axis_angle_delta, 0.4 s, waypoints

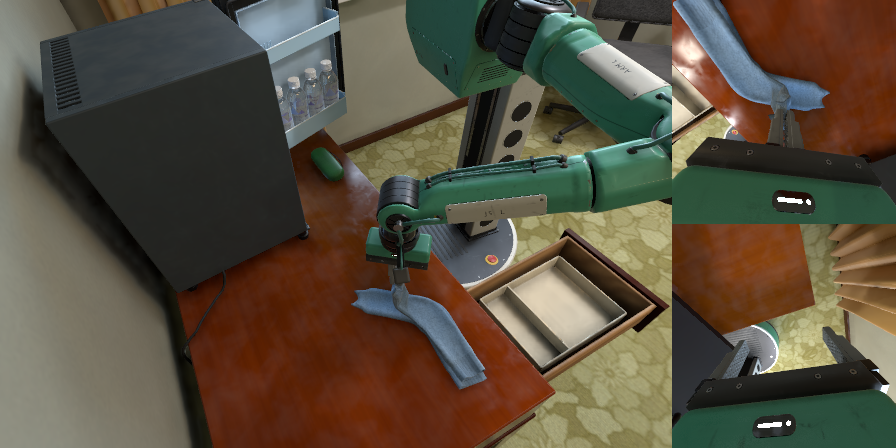R 471 -430 989, 0 0 -100, 0 -100 0, 110. L 462 490 860, 0 1 -100, 84 -55 0, 3. Base. Camera 655 862 1498, -15 -65 -75, -94 32 -9

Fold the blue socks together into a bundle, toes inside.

right position: 0.0 0.0 0.0; rotation: 0.73 -0.68 0.05 0.1
left position: 3.6 -2.1 -5.8; rotation: -0.16 -0.98 -0.09 0.3; gripper: 0.4
